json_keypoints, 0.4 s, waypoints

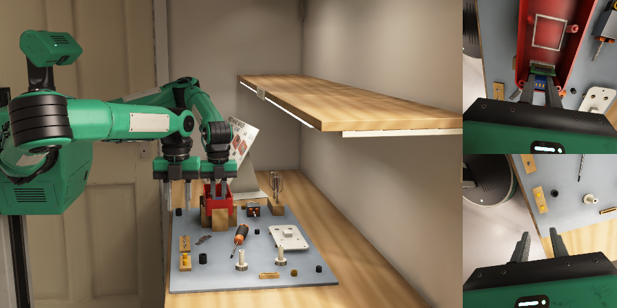R 468 -278 184, 0 1 -100, 100 -4 0, 36. L 561 27 106, -1 1 -100, 100 9 0, 19. Base. Camera 595 -1499 577, 0 98 -21, 100 -1 -1
{"right": {"points": [467.2, -278.9, 304.5, 439.6, -277.0, 184.4, 495.4, -279.3, 184.6]}, "left": {"points": [561.8, 26.3, 225.5, 580.5, 28.7, 105.4, 541.8, 25.3, 105.6]}, "base": [0.0, 0.0, 0.000]}

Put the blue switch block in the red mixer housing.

{"right": {"points": [467.3, -278.8, 304.3, 439.7, -276.9, 184.2, 495.6, -279.3, 184.3]}, "left": {"points": [561.1, 26.5, 217.5, 570.4, 28.0, 97.4, 550.5, 26.3, 97.5]}}
